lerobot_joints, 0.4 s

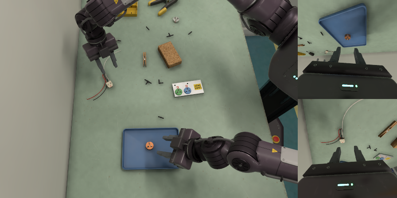R joints -32 126 -12 70 -36 62 31, 454 -581 895, 10 33 -94, -96 27 -1, 42. L joints 108 -1 -115 79 -27 9 113, 541 -224 902, 23 -61 -76, 94 35 0, 43. Torso joints 624. Base. Camera 695 -147 1674, -29 -27 -92, -68 74 0
{"right_j1.pos": -32.0, "right_j2.pos": 126.0, "right_j3.pos": -12.1, "right_j4.pos": 69.9, "right_j5.pos": -36.5, "right_j6.pos": 62.0, "right_j7.pos": 30.7, "right_grip.pos": 39, "left_j1.pos": 107.7, "left_j2.pos": -1.0, "left_j3.pos": -115.4, "left_j4.pos": 79.4, "left_j5.pos": -27.2, "left_j6.pos": 9.1, "left_j7.pos": 112.7, "left_grip.pos": 39, "t1.pos": 624.0, "forward.pos": 0.0, "left.pos": 0.0, "turn_left.pos": 0.0}

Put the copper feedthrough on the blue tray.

{"right_j1.pos": -22.1, "right_j2.pos": 127.9, "right_j3.pos": -18.2, "right_j4.pos": 75.1, "right_j5.pos": -40.5, "right_j6.pos": 62.9, "right_j7.pos": 28.4, "right_grip.pos": 39, "left_j1.pos": 112.6, "left_j2.pos": 2.8, "left_j3.pos": -114.2, "left_j4.pos": 84.1, "left_j5.pos": -28.6, "left_j6.pos": 11.3, "left_j7.pos": 114.7, "left_grip.pos": 39, "t1.pos": 624.3, "forward.pos": 0.0, "left.pos": 0.0, "turn_left.pos": 0.0}
